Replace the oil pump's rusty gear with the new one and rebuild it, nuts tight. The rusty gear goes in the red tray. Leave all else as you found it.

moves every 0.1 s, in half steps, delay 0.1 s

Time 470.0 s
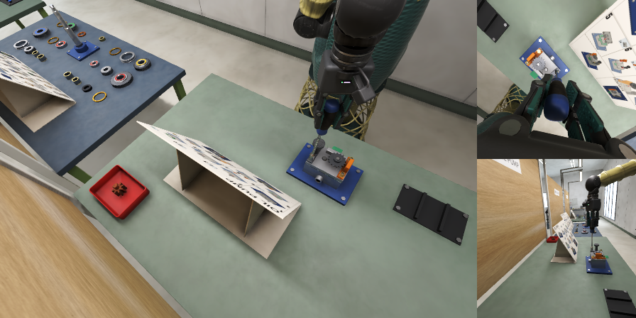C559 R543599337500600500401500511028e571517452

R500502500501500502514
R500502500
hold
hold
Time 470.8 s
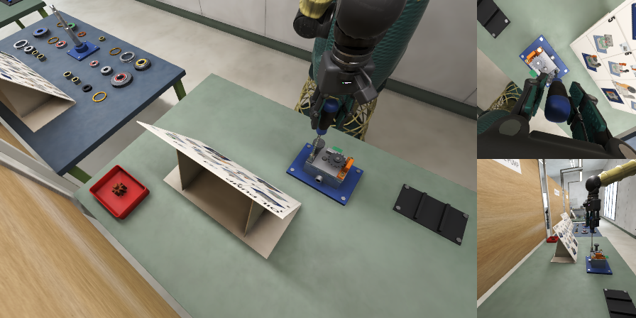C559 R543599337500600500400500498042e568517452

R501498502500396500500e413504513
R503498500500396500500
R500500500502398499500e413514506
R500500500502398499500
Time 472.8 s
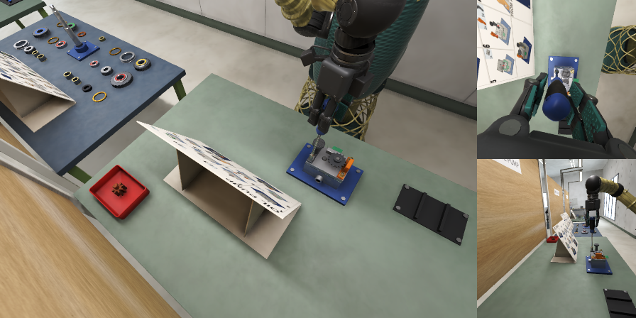C559 R543600337500600500572500569042e497546448

R500502500501398502500e470540482
R500502500501398502500
R502500499502404499500e478536484
R502500499502440499500
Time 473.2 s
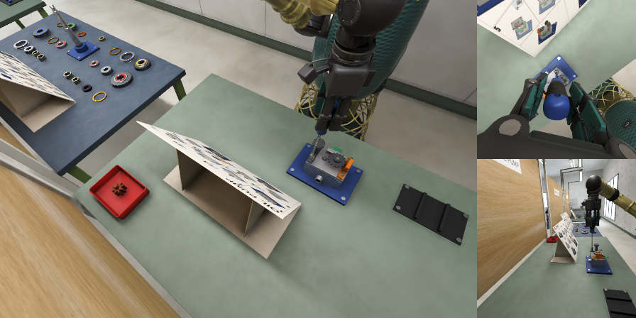C559 R543600337499600500503500600042e490554445

R500500500500480500500
hold
hold
R500500500500500500460
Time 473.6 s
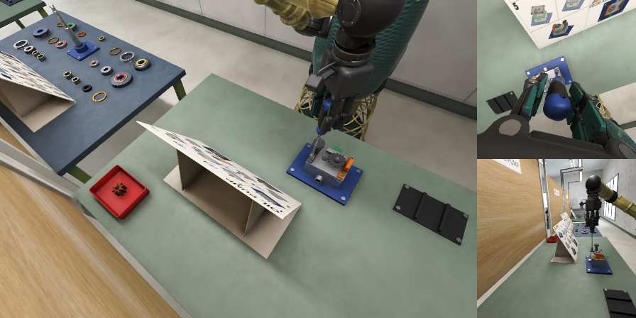C559 R543599337500600500476500597042e489557443

R500500500500500500460
R500500500500500500461
hold
R502500499500508500500
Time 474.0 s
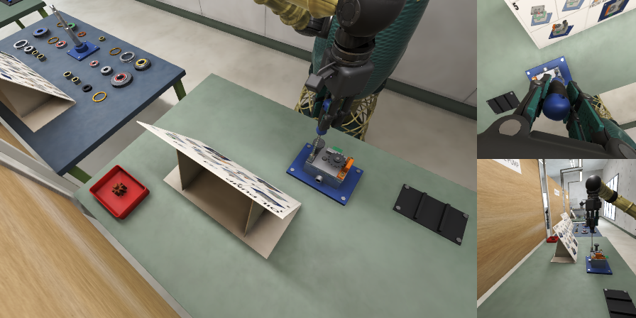C559 R543600337500600500476500597031e489557443

R503500500500544500500e509486506
R503500500500582500500
R503500500500600500500e523466515
R502500499500602500500
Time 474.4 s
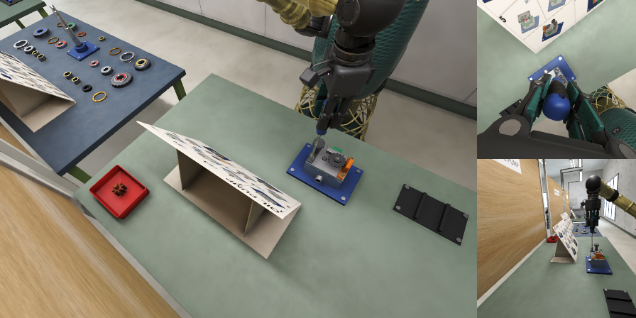C559 R543600337500600500508500600030e491554445

R500500500500602500500e529462513
R500500500500604500500
R500500500501604502500e537460513
R502500499501604502500
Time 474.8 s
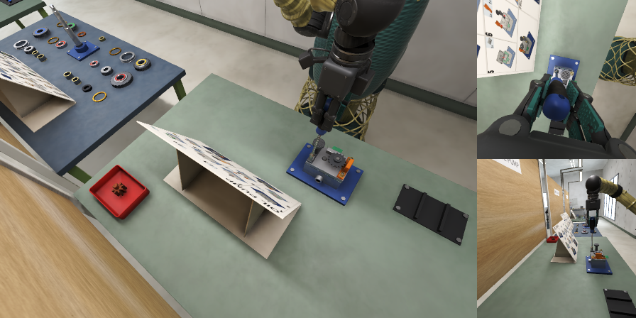C559 R543600337500600499576500565030e497546449

R503500500501602502500e544460513
R501502502501602502500
R501502502501602502500e550462511
R500502500501604502500
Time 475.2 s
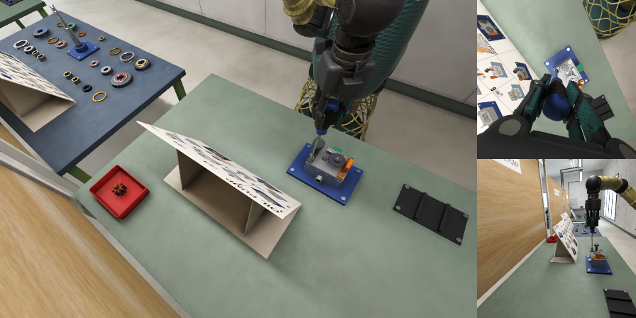C559 R543599337500600499600500494030e506537452

R502502499501604502500e556462509
R503502500501604502500
R503502500500602500500
R502502499500602500500e566468506
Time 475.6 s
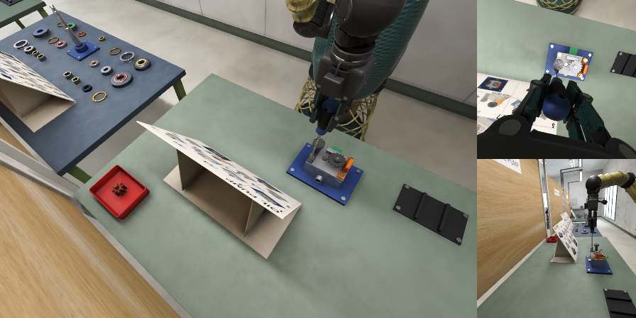C559 R543599337500600499566500425030e518528454

R502502499501602502500
R500502500501602502500e572472500
R501502502501604502500
R500502500501604502500e581476496
